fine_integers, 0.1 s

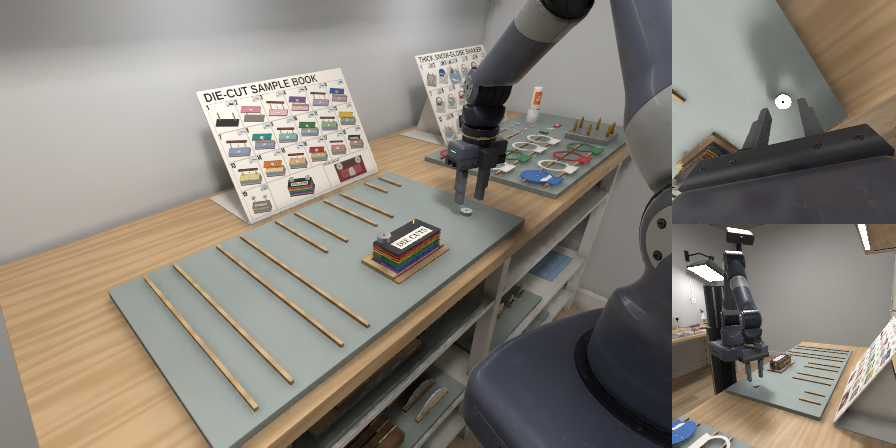R 533 -134 59, 0 0 -100, -2 -100 0, 40. Base. Camera -64 402 428, 81 -31 -50, -37 -93 -2
53275,-13398,5906,-31407,310,-52,3994,0,0,0

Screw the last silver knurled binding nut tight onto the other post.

53308,-13179,4257,-31402,312,-30,3994,-8,5,-1
